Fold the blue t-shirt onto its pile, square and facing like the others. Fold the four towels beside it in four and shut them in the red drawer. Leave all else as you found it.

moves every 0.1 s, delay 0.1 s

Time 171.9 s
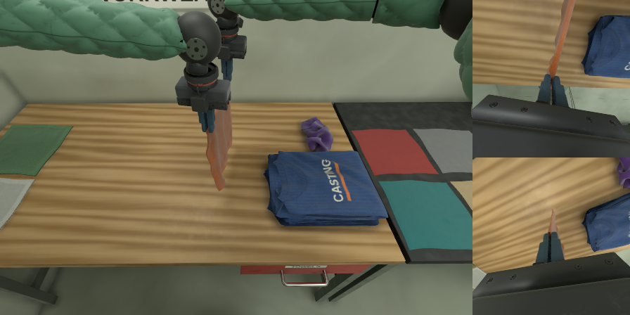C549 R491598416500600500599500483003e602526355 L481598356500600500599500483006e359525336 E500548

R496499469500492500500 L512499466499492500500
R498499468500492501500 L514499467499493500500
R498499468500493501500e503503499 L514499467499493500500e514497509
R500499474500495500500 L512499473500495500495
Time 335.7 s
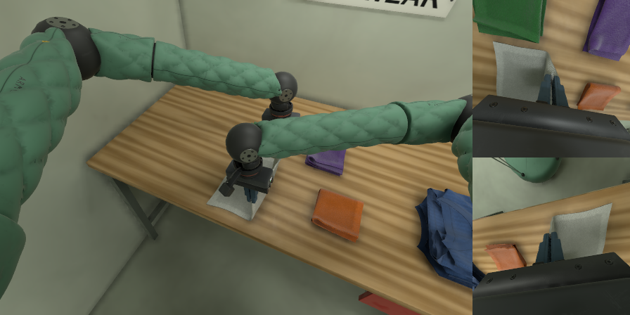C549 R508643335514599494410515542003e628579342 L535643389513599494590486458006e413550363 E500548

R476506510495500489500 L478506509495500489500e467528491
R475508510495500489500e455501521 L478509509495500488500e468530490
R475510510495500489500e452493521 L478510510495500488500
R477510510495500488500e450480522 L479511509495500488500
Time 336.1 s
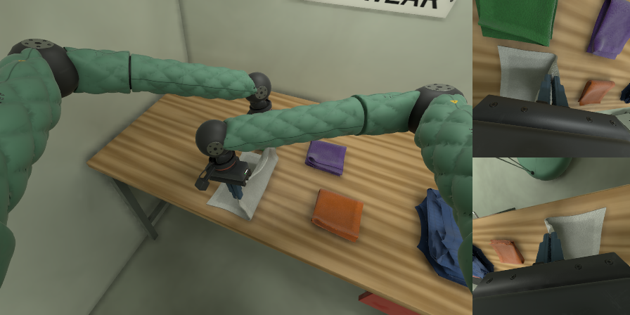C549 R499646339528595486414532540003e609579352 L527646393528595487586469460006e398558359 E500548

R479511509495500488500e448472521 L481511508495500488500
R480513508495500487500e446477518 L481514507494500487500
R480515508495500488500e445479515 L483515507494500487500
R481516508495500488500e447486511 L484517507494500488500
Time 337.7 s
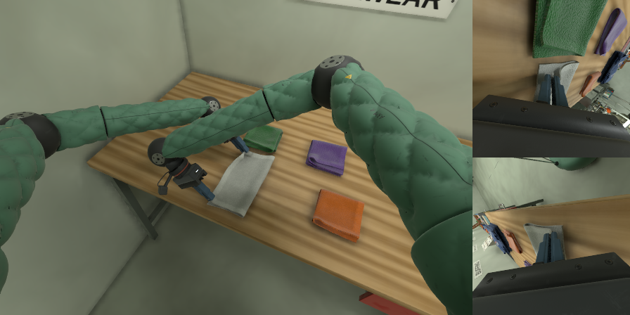C549 R479666349563572471435569530003e556568363 L509666402563572471565431470005e378591343 E500548

hold
R500498500499500500510 L501498499500500500504
R500498500499500500513 L501498500500500500511
L500498500
R500499499501500500508 L500498499500500500517
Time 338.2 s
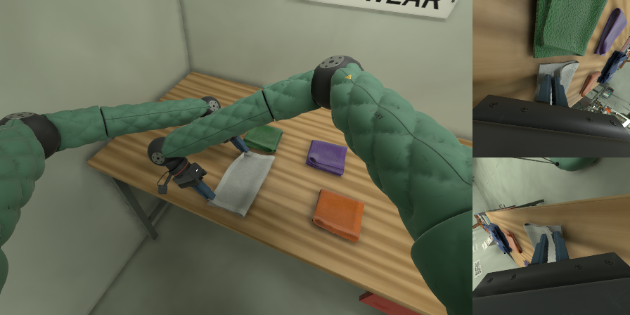C549 R478666350563572471435570530016e556569363 L509666402563572471565431470007e378592343 E500548

R499498499 L500498499
R498497500 L499497500500500501500
R495494502501500504500 L495494502502500504500
R491491504503500508500 L492490503504500508503
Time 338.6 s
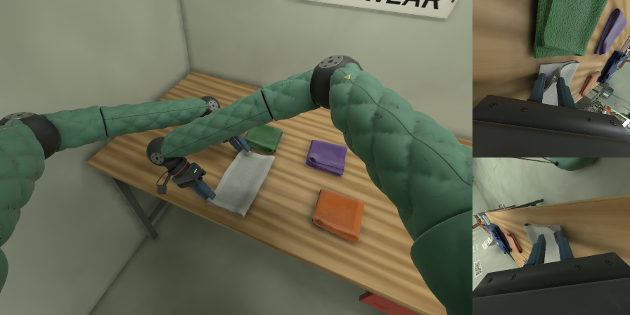C549 R478666350563572471435569530024e556568363 L508666403563572471566431470024e378591343 E500548

R489486505505500511500 L489485505506500511500
R490483503506500513506e514489501 L487482505506501513500
R495480500505498515500e522488501 L486480502508503512500
R500479495504495515509e524487501 L487480498509507511506
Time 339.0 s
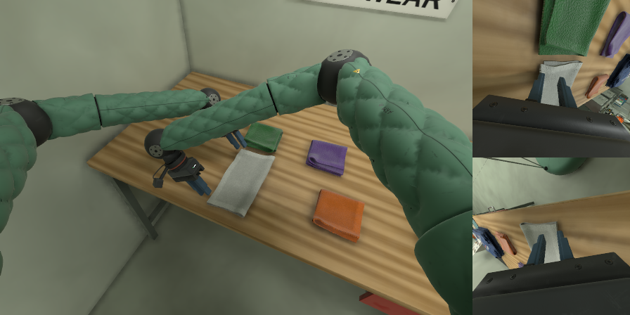C549 R474661352552582476426558534024e560565364 L504661405552582476574442465027e377582346 E500548

R504480491502492514500e528492500 L488481494510511509500e500478505
R505481489500490513500e527495498 L488480492510513507500
R506484490499488512500 L488483489510514506500
R508489490500488511503 L489489487509514505503
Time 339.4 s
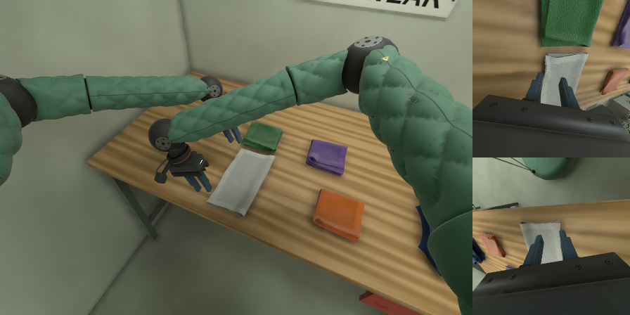C549 R474653349537592483412540527033e572559364 L498654403539591482574458448033e374570347 E500548

R510492490500488510500 L490491487508514504500
R512491491500487509500 L489491487508514503500
R515493490500486507500 L489493485507514503500
R517493489500485507503 L489493484507514503503
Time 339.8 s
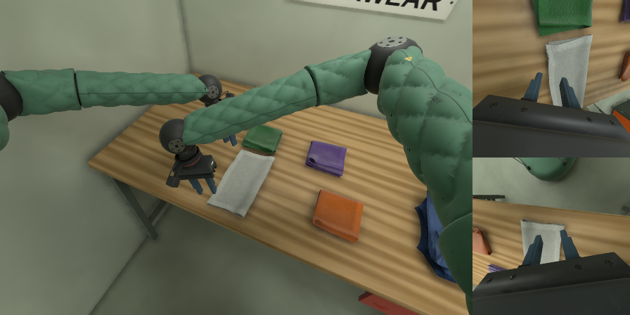C549 R477651346526596489404527510036e582558363 L493651398530594487564470430036e370565346 E500548

R519494487500484506500 L490493483507514503500
R520495487500484506500 L489494482507514502500
R520495488501484505500e524496494 L488495481507514502500
R519495488501483505500e524494494 L488496481507514502500e492497495
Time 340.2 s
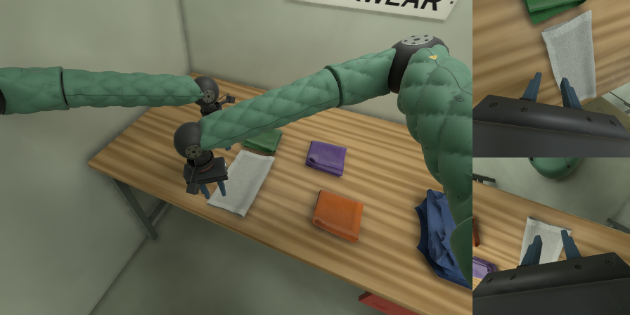C549 R484649341518598494402518488039e593557360 L488648392525597491550480416039e365562343 E500548

R518496489501483505500 L489496481506514502500e491494495
R518496490501483504500 L490495480506515502500
R516498491502483503500 L490498479506515502500
R514497492502483503500 L490497478507515502500
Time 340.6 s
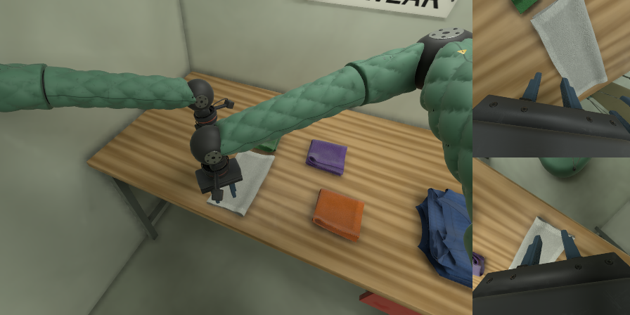C548 R492646337512599499407511466039e603553358 L483646385521598496532489406039e360557340 E500548

R511499494502484503500 L491498478506514502500
R510499496502484503500e512495496 L492499477506515502500
R510500497502483502500 L494501475506516502500
R509501497503483502500 L497502473506515503500
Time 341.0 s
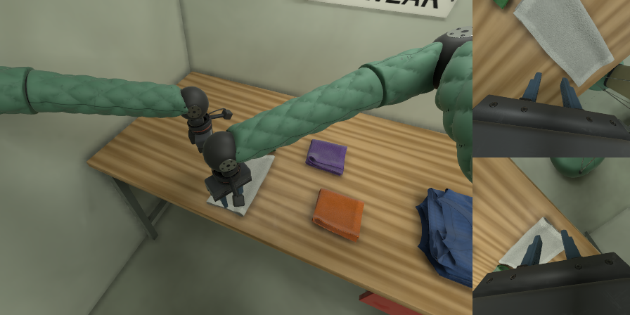C548 R496646335508600505417509445039e609551356 L479646376518598501511499401039e354556336 E500548

R508503498503484502500 L499503471505515503500
R509503499503484501500 L501502471505516503500e499499500
R509504500503484500500 L502503469505516502500e502498501
R507504500503484500500 L504504468506516502500
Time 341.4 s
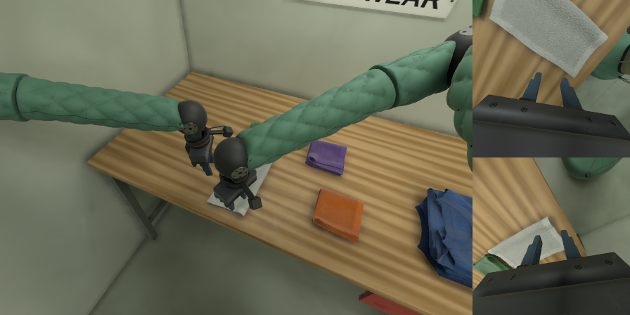C548 R500647335504599510432510427039e613550354 L478647365515599505489507401039e352556335 E500548

R506505501503484500500 L504505467506515503500
R506506502504484500500 L505506466505515503500
R505504502503487500500 L505505473504513502500
R503503501502492499500 L503503481503509502500
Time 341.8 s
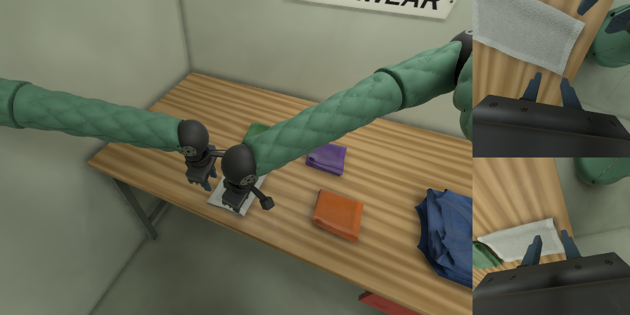C548 R502650336501599515451514414039e615549353 L479650352514599510467514407039e353556335 E500548

R501501501501496499500 L502501490502504501500
hold
L501499498
hold
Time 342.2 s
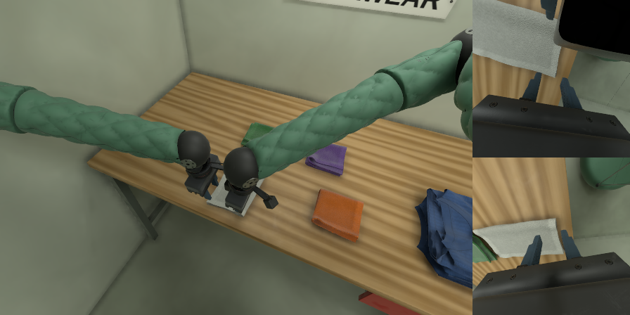C548 R503651336501599517458516411039e615548353 L480651347513598512459516410039e354557336 E500548

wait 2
R502499499 L501499500
R503498499 L502498500
R502498499
hold
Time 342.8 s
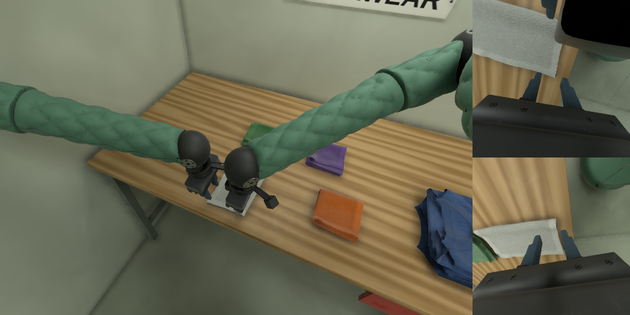C548 R503651336501599517458516411039e615548353 L480651347513598512459516410039e354557336 E500548

L501499499
hold
R501505499 L501505500
R501516500e499510501 L501515500e504508503
R500524501500500501500e498515502 L500524500499501500500e506513503
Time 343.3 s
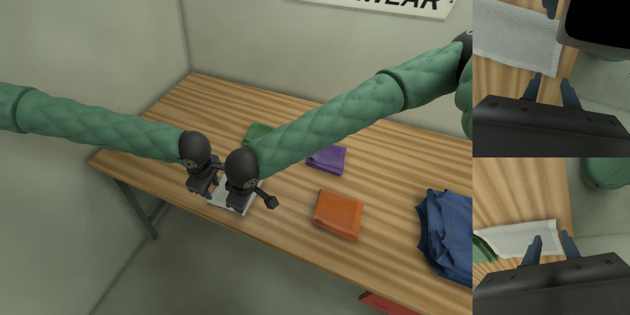C548 R503653337501599517458516411039e615549353 L480653348513598512459516410039e354558336 E500548

R500526502 L500526501e506515503
R500527502499500500500 L500527501e507516503
R500526502 L500526500500500501500e506517503
R500522500 L500522500e506514503
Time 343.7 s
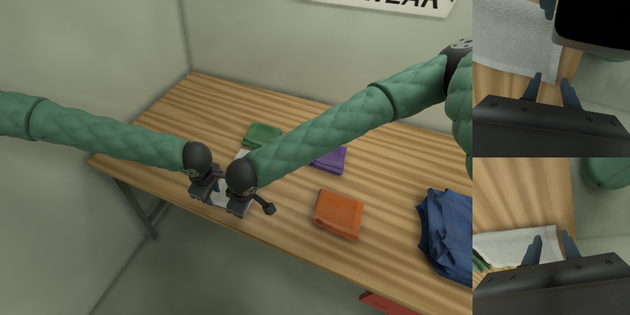C548 R503663338500599516458515411039e614555354 L480664348513599511458515410039e356562337 E500548

R500513499 L500513499
R501507499 L501507499
R501505499 L501505499
R501505499 L501505499
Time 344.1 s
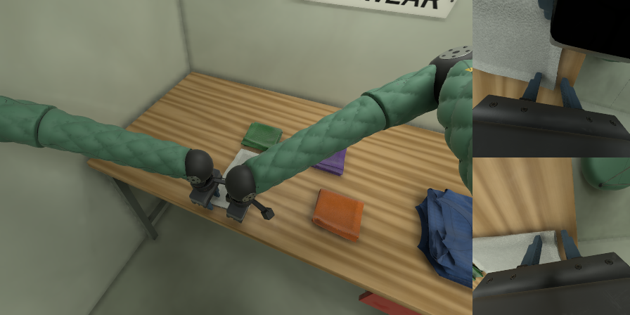C548 R503669338500599516458514411039e612560354 L480670348513599511458515410039e357566338 E500548

R500505499 L501505499
R501504500501500500496 L501504500500500500496
R502502501 L501503501501500499500
R502502502502500500491 L502503502502500499492
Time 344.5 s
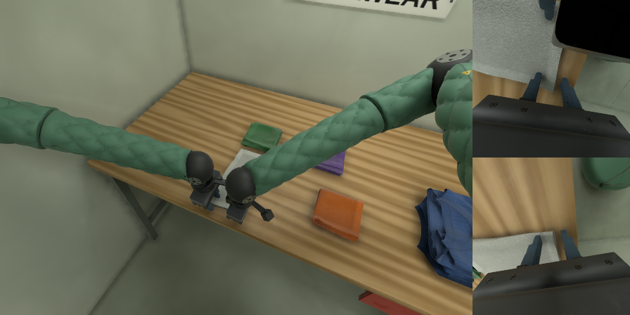C548 R503671338500599516458515411039e612561354 L480671349512599510458515410036e357568338 E500548

R503502504503500499500 L503503504503499498500
R503502504504500498495 L503503504504499498494
R503502505505500498500 L504503505505500498500
R503502504505500498494 L503503504505500497494
